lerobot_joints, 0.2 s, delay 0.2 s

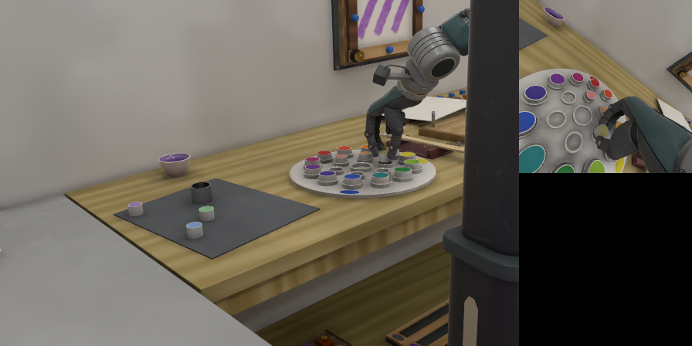R joints 37 60 -87 103 4 -40 82, 438 -223 40, 0 1 -100, 100 9 0, 17, tips 16 31 124, 24 63 125, 6 63 125, -10 42 56, -22 41 51. Torso joints 872. Base. Camera -470 439 372, 87 -37 -31, -41 -91 -7
{"j1.pos": 36.8, "j2.pos": 60.1, "j3.pos": -87.0, "j4.pos": 103.2, "j5.pos": 3.7, "j6.pos": -39.7, "j7.pos": 81.8, "grip.pos": 18, "thumb_x.pos": 15.5, "thumb_y.pos": 31.0, "thumb_z.pos": 123.8, "index_x.pos": 24.0, "index_y.pos": 63.0, "index_z.pos": 124.9, "middle_x.pos": 6.1, "middle_y.pos": 62.5, "middle_z.pos": 124.8, "ring_x.pos": -9.8, "ring_y.pos": 42.3, "ring_z.pos": 56.2, "little_x.pos": -21.9, "little_y.pos": 41.3, "little_z.pos": 50.9, "t1.pos": 872.2, "forward.pos": 0.0, "left.pos": 0.0, "turn_left.pos": 0.0}

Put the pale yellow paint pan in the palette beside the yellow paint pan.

{"j1.pos": 35.6, "j2.pos": 59.1, "j3.pos": -86.7, "j4.pos": 101.2, "j5.pos": 2.4, "j6.pos": -38.7, "j7.pos": 82.6, "grip.pos": 4, "thumb_x.pos": 15.5, "thumb_y.pos": 29.9, "thumb_z.pos": 123.9, "index_x.pos": 23.8, "index_y.pos": 64.1, "index_z.pos": 125.0, "middle_x.pos": 6.1, "middle_y.pos": 63.7, "middle_z.pos": 124.9, "ring_x.pos": -9.9, "ring_y.pos": 42.4, "ring_z.pos": 56.1, "little_x.pos": -21.2, "little_y.pos": 40.5, "little_z.pos": 51.2, "t1.pos": 872.2, "forward.pos": 0.1, "left.pos": 0.0, "turn_left.pos": 0.0}
